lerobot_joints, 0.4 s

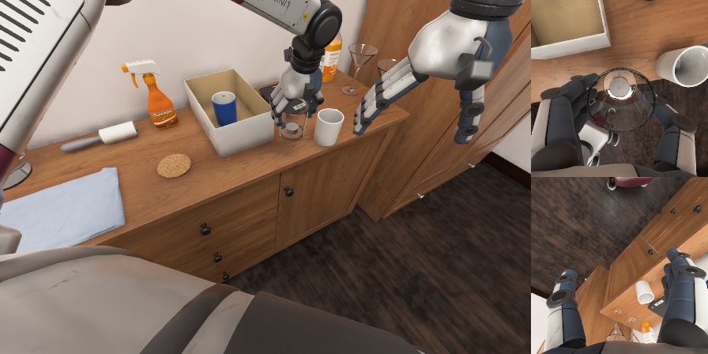R joints 153 20 47 100 139 71 141, 510 -112 294, 0 0 -100, 0 100 0, 126, tips 0 -75 145, 23 74 147, 0 74 147, -23 74 147. L joints 129 1 35 69 132 58 -17, 686 96 154, 18 10 -98, 50 -87 0, 69, tips 0 45 145, 23 -36 146, 0 -41 147, -23 -34 146. Torso joints 175. Camera 172 22 512, 62 18 -77, 28 -96 0
{"right_j1.pos": 153.0, "right_j2.pos": 20.1, "right_j3.pos": 46.8, "right_j4.pos": 100.2, "right_j5.pos": 139.0, "right_j6.pos": 70.6, "right_j7.pos": 141.1, "right_grip.pos": 100, "right_thumb_x.pos": 0.0, "right_thumb_y.pos": -75.3, "right_thumb_z.pos": 145.1, "right_index_x.pos": 23.0, "right_index_y.pos": 73.6, "right_index_z.pos": 146.7, "right_middle_x.pos": 0.0, "right_middle_y.pos": 73.6, "right_middle_z.pos": 146.7, "right_ring_x.pos": -23.0, "right_ring_y.pos": 73.6, "right_ring_z.pos": 146.7, "left_j1.pos": 129.5, "left_j2.pos": 1.4, "left_j3.pos": 35.2, "left_j4.pos": 68.9, "left_j5.pos": 131.7, "left_j6.pos": 57.9, "left_j7.pos": -16.5, "left_grip.pos": 55, "left_thumb_x.pos": 0.0, "left_thumb_y.pos": 45.3, "left_thumb_z.pos": 145.0, "left_index_x.pos": 23.0, "left_index_y.pos": -36.5, "left_index_z.pos": 146.5, "left_middle_x.pos": 0.0, "left_middle_y.pos": -41.2, "left_middle_z.pos": 146.8, "left_ring_x.pos": -23.0, "left_ring_y.pos": -34.1, "left_ring_z.pos": 146.2, "t1.pos": 175.4}

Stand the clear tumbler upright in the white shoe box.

{"right_j1.pos": 153.2, "right_j2.pos": 20.1, "right_j3.pos": 46.9, "right_j4.pos": 100.1, "right_j5.pos": 139.0, "right_j6.pos": 70.8, "right_j7.pos": 141.1, "right_grip.pos": 100, "right_thumb_x.pos": 0.0, "right_thumb_y.pos": -75.3, "right_thumb_z.pos": 145.1, "right_index_x.pos": 23.0, "right_index_y.pos": 73.6, "right_index_z.pos": 146.8, "right_middle_x.pos": 0.0, "right_middle_y.pos": 73.6, "right_middle_z.pos": 146.8, "right_ring_x.pos": -23.0, "right_ring_y.pos": 73.6, "right_ring_z.pos": 146.8, "left_j1.pos": 133.8, "left_j2.pos": 7.5, "left_j3.pos": 35.8, "left_j4.pos": 67.9, "left_j5.pos": 132.4, "left_j6.pos": 63.5, "left_j7.pos": -22.4, "left_grip.pos": 43, "left_thumb_x.pos": 0.0, "left_thumb_y.pos": 21.7, "left_thumb_z.pos": 141.2, "left_index_x.pos": 23.0, "left_index_y.pos": -21.0, "left_index_z.pos": 143.6, "left_middle_x.pos": 0.0, "left_middle_y.pos": -24.6, "left_middle_z.pos": 144.8, "left_ring_x.pos": -23.0, "left_ring_y.pos": -22.8, "left_ring_z.pos": 144.3, "t1.pos": 174.4}
